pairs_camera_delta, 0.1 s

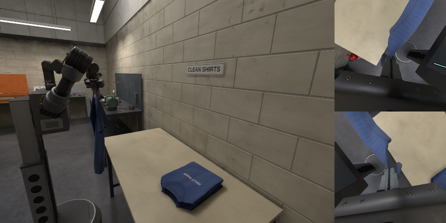R -509 -115 1119, -2 85 53, 99 -6 14, 3. L -658 -180 1374, 24 97 7, -67 22 -71, 4. Base. Camera 722, 2 -97 -24

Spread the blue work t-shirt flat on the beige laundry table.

R: position x=+0 y=+21 z=+5 grip=+2 | L: position x=+0 y=+21 z=+5 rotation rx=+0.0 ry=+0.0 rz=+0.0 grip=+2 | base forward=+0 left=+0 turn_left=+0.0
